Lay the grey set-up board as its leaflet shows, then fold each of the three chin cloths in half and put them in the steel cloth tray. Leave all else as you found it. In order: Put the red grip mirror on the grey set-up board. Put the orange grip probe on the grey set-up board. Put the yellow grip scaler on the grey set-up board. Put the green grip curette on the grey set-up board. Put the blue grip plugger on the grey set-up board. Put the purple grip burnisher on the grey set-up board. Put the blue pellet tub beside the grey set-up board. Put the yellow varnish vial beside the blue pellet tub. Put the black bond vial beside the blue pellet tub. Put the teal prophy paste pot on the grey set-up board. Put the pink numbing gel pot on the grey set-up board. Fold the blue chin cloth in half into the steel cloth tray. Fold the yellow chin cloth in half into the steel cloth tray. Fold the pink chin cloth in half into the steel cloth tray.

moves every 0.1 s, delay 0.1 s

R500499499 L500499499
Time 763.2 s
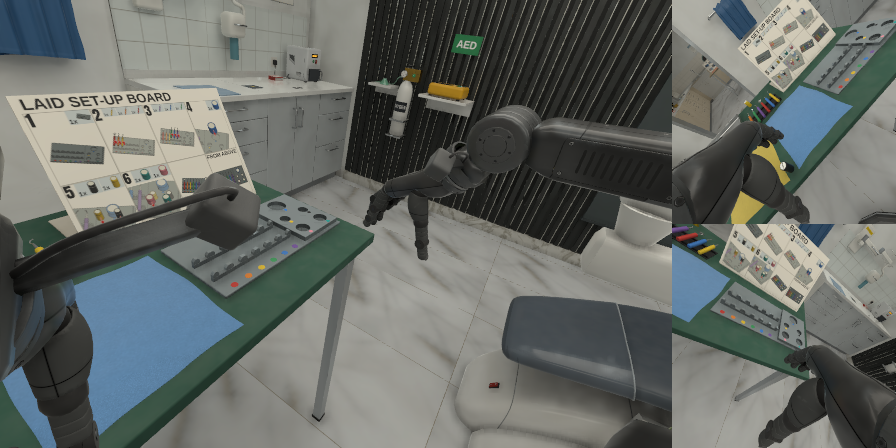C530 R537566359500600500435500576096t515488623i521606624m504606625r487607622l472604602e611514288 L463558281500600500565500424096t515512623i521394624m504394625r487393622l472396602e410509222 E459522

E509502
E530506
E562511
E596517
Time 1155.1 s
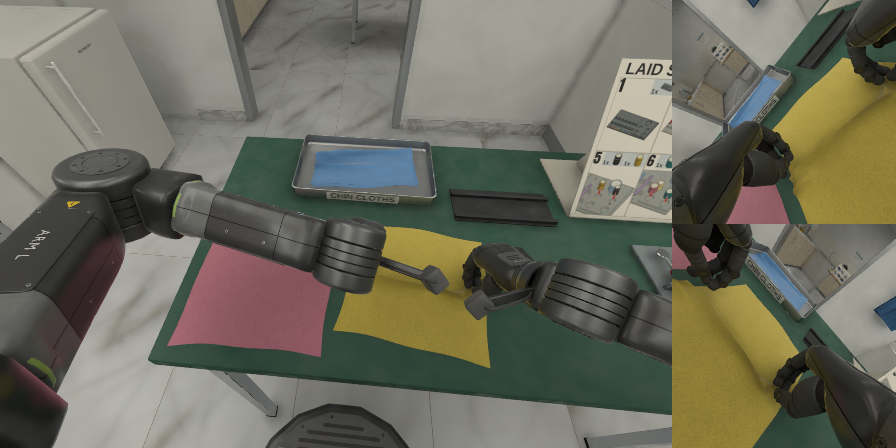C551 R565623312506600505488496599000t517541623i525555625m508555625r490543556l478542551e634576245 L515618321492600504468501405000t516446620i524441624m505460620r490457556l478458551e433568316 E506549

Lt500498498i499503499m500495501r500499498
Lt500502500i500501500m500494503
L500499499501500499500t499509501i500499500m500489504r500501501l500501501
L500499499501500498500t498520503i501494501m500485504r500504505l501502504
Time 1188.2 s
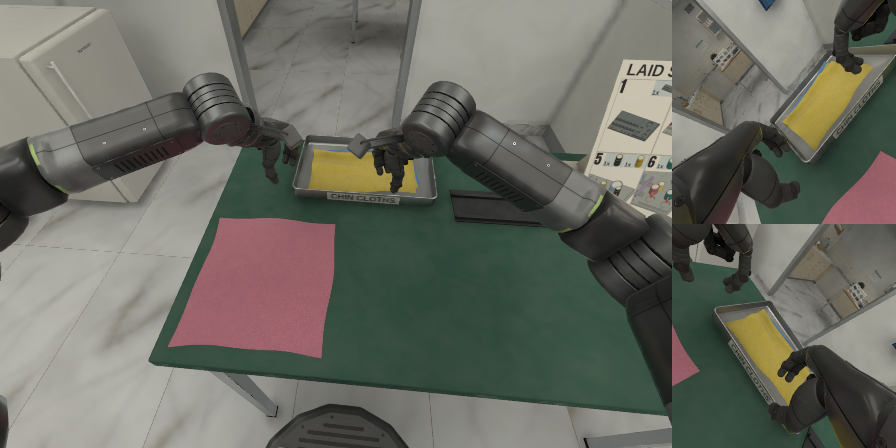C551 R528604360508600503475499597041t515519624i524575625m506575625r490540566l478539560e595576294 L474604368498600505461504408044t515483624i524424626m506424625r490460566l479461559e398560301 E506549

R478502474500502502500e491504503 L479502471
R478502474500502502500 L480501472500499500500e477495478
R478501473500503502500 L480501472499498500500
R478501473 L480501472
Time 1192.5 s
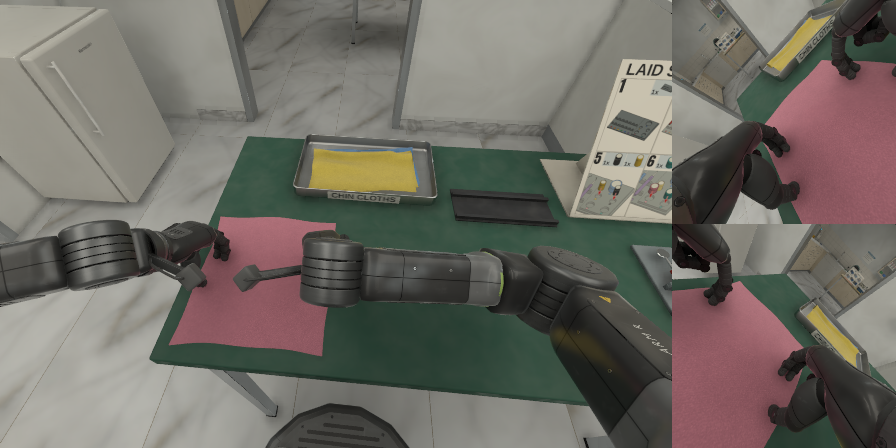C551 R495623319501600501487499599043t515518624i524576625m506577625r490540566l478539560e576591295 L445623323498600502467501405044t514483624i524424625m506424625r490460566l479461559e370557262 E506549

Rt500502500i500498500m500498500 Lt501497500i500502500m500503500
Rt500508500i500492500m500492500 Lt501491500i500507501m500508500
Rt500505500i500495500m500494500 Lt501488500i500511501m500511500
Rt501510498m500497499r500500499l500500499 Lm500505500
R502504502t500500499i500499500m500499500r500500499l501500500 L500504501t501498500i500503500
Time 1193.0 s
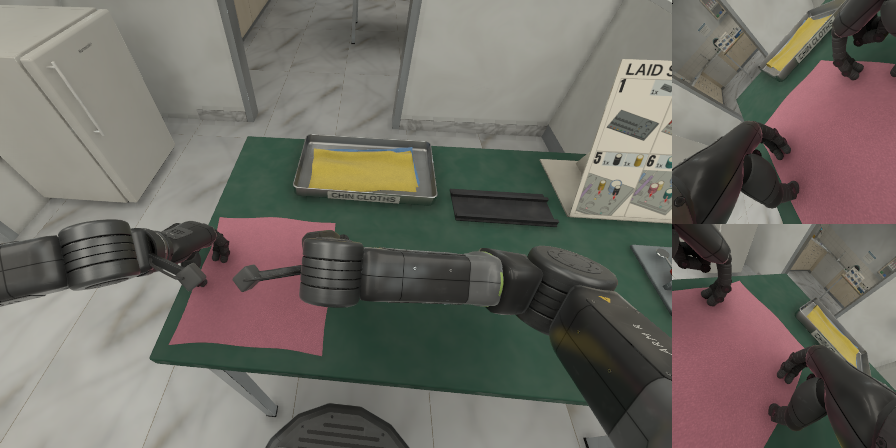C551 R495623319501600501487499599036t515520625i524570625m506570625r490540566l478539560e576591295 L445623323498600502467501406036t514480625i524427626m506431625r490460566l479461559e370557262 E506549

Ri500496501m500496501r499500500 Lt502486497i499511498m500507498r500499498l500500499
Ri500496500r500500501 Lt503473492i498517495m499515495r500500497l500500497
Rm500498500 Lt504465486i497521493m499517493
Rt501516497i499494498m500494497r500500499l500500499 Lt502479492i498517495m499511496r500500497l501500497
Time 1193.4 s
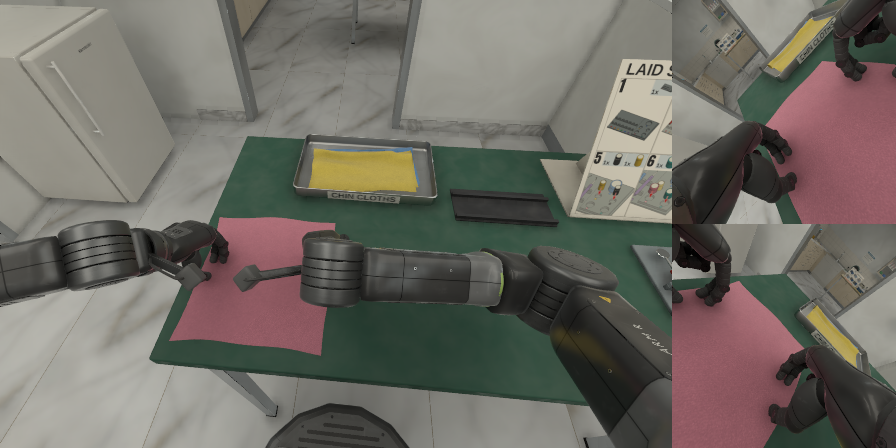C551 R495623319500600501487499599034t515518624i524567626m506567625r490540566l479539560e576591294 L445623323499600503467502405012t516464622i524434625m506440623r490460565l479461558e370557262 E506549

Rt502530493i498488496m500488495r500500497l500500497 Lt498519507i501493503m501489505r500500502l500500502
Rt503537488i498485495m499486494 Li502491503r500500502l500500502
Rt503527490i499488496m499489496r500500497l501500497 Li502490503
Rt501511496i499493498r500500497 Lt499509502i502490503m500495501r500500501l500500501
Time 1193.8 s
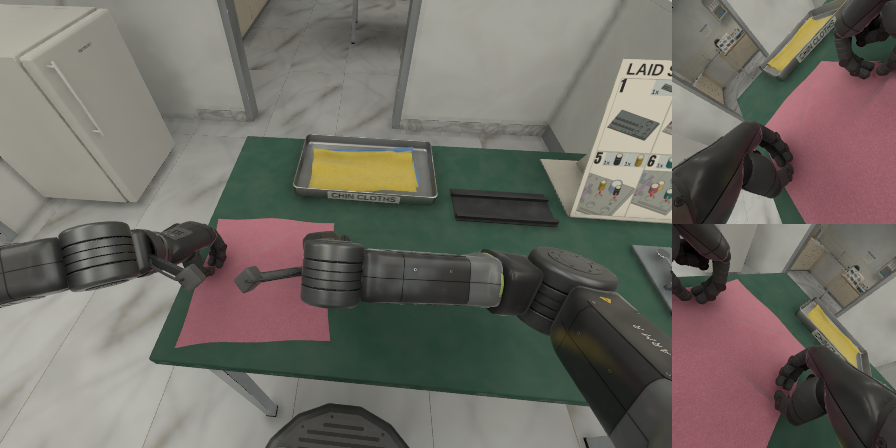C551 R495624319501600501487499599000t516543618i522556622m506556621r490540564l479539557e576591294 L445624323498600502468502405008t516463622i523441624m506440624r490460565l478461558e370557261 E506549

Rt501508498i499493499m500494499r500500497l501501498 L501500500500500500500t499510502i501490503m500496501
Rt501510496i499492498m500493498r500500497l500500498 Lt499509502i501490502m500497501
Rt502511496i499491498m500491498l500500498 Lt500507502i501490502l501500501
Rt501513495i498491497m500491497r500501497l500500498 L501501501t500505501m500501500
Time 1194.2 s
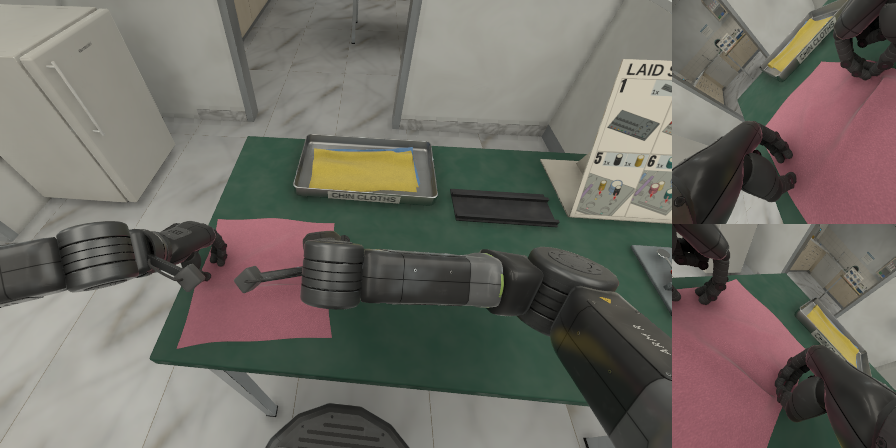C551 R495624319501600501487499599000t517545619i523553622m505554622r490540560l479540554e576591294 L445623323499600503467502405021t515471624i524436626m506434625r490460566l478461559e370557261 E506549

Ri498490497m500490496l500501498 Lt500505501
Rt501509497i499492498m500492497r500501498 Li500496500
Rt500504499i500495499m500495498r500501498l500501499 Li500497500
Rt500502500m500496499l500501499 Li500498500
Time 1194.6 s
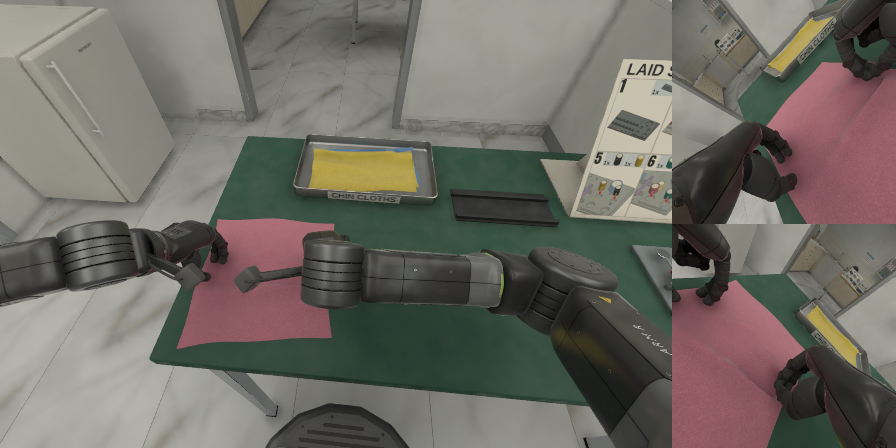C551 R495624319501600501487499599000t517545620i523552624m506552623r490541557l479540552e576591294 L445623323499600503467502405024t515472625i524431626m506435626r490460566l479461560e370557261 E506549

Rt499499501i499497499m500497499r499501499 Li500501500
Rt499497502i500499500m500499500r499502500 Li500502500
Rt499496502r500501501 Lt501503500i500503500
Rt499495502i500500501m500500501r500500502l501500502
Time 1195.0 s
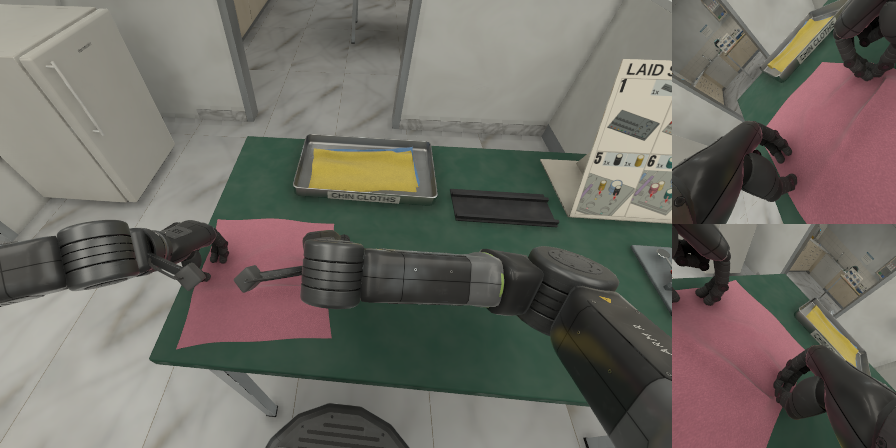C551 R495623319501600501487499599000t516543622i523552624m506552624r490543556l478541551e576591294 L445623323499600503467502405024t515472625i524431626m506435625r490460566l479461560e370557261 E506549

R501502499r500499503l501499503 Li500504499
Rr500499503l501499503 Lt500501500i500504499
Rt499497501r500499503l500499503 Li500504499
Rr500499503
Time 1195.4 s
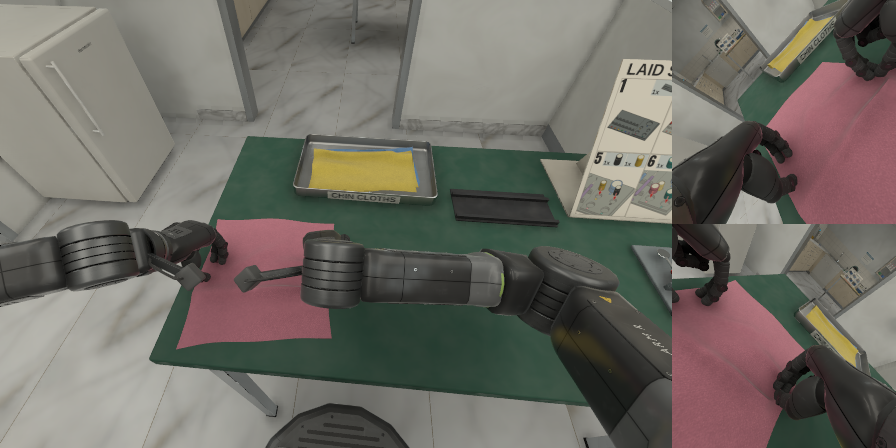C551 R495623319500600502487499599000t516540623i523551625m506552625r490541560l479540554e576591294 L445623323499600503468502405023t515473624i524435626m506435625r490460566l479461560e370557261 E506549

R501502499501500499500r500499503l500499502 L501499499502500500500t500501501
R501502498504500498500t500497501l500499502 L501496500504500500500
R501501498504500498500r500500502 L501496500
L501497500t500499500
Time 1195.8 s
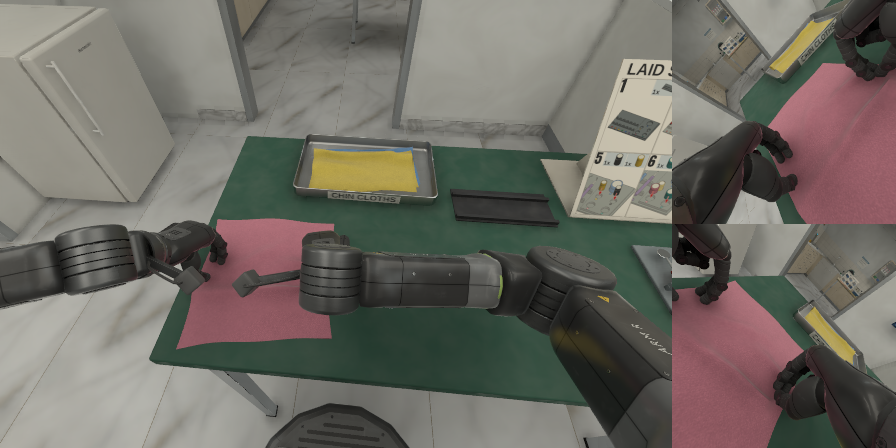C551 R495623319502600505487495599000t515540623i523551625m506552625r490540563l478539557e576591294 L445622323499600506468505406023t515473625i524436625m506435625r490460566l479461560e370557260 E506549

Rl501500501
Lt500498499
Ri501501500r500500501 Lt500500499i499499500m500499500
Rt499493502i501505501m500505501l500500501 Lt500506500i499493500m500493500
Rt499484502i501516502m500516502r500500501 Lt500512500i500488500m500488500
R501502499t499477502i501520501m500524501r500500501l500500501 Lt500516500i500484500m500484500
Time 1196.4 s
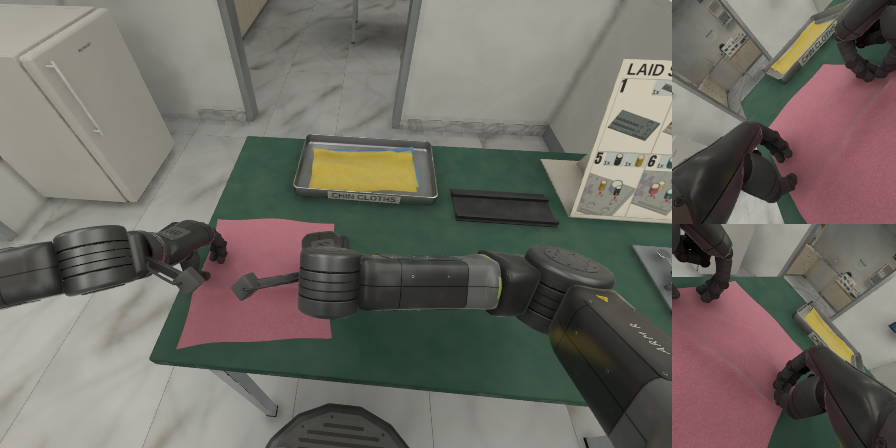C551 R495623319502600506487495599000t516539623i524553625m506553625r490540565l479539558e576591294 L445622323499600506468505406025t515473624i523433625m506433625r490460566l479461560e370557260 E506549

R501502498500500500500t500477501i500521500m500521500 Lt500516500i500484500m500484500
Rt500477500i499516498m500514498
Rt500478500i499507499m500504499 L501499500
Rt500480500
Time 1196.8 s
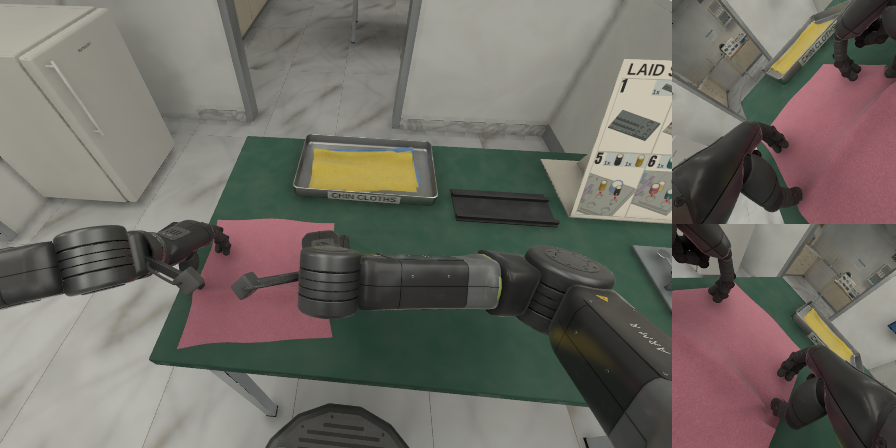C551 R495623319502600506488494599038t515525623i524577625m506578626r490541566l479539559e576591294 L445622323499600506468505406063t515492625i524414625m506414626r490460566l479461560e370557260 E506549

Rt500483500
Rt500485500i500499500 L501499500
Rt500487501 L502499501
L502499502
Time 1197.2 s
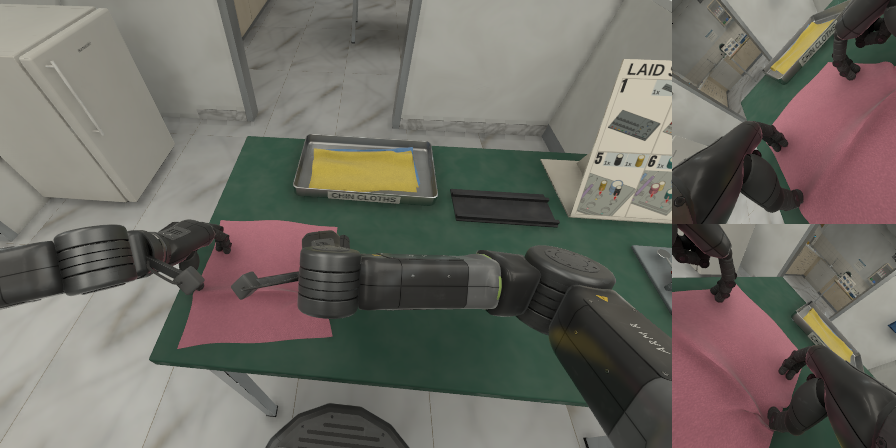C551 R495623319502600506488494599050t515514623i523579625m506579625r490541566l479539559e576591294 L445622323499600506468505406066t515493624i524413625m506413626r490460566l479461560e370557260 E506549

L502499502
Rt500490501 L502499502
hold
Rt500491501 L501499501
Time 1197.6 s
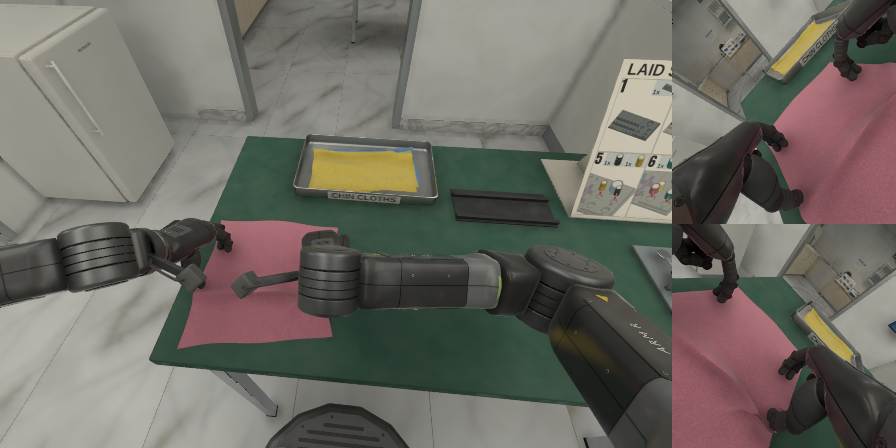C551 R495623319502600506488494599050t515513624i523578625m506579625r490541566l479539559e576591294 L445622324499600506467505406066t515493624i524413625m506413626r490460566l479461560e371557261 E506549

hold
hold
Rt500491500
hold
Rt500492500
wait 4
Rt500492500
hold
Rt500493500
hold
hold
Rt500493501 L502499499
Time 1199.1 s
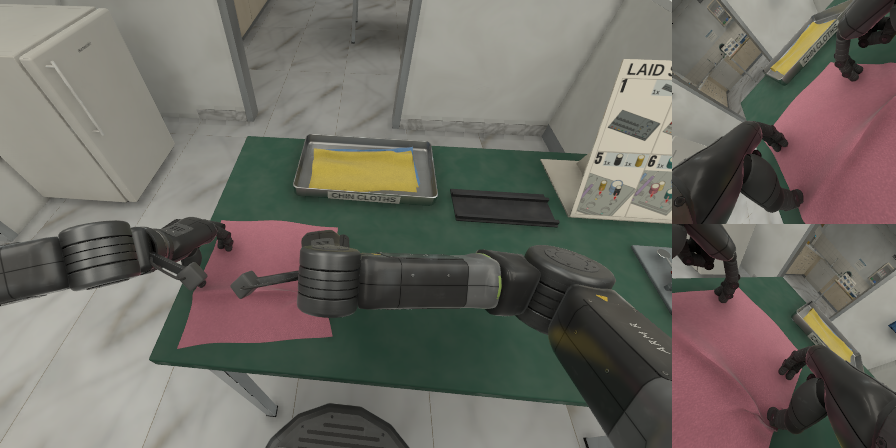C551 R495623319502600506488495599049t515515624i523578625m506579625r490541566l479539559e576591294 L445622325499600506468505406066t515493624i524413625m506413626r490460566l479461560e371557262 E506549

hold
L503499498
L504500498
Rt500493500 L504501498
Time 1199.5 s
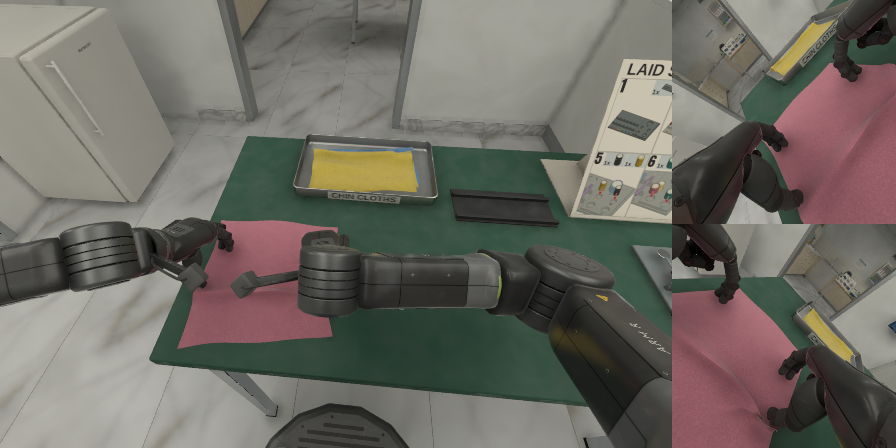C551 R495623319502600506488495599049t515515625i523578625m506579625r490541566l479539559e576591295 L446622324499600506468505406066t515493624i524413625m506413626r490460566l479461560e371558262 E506549

L503502498
L502502498
L502503498
hold
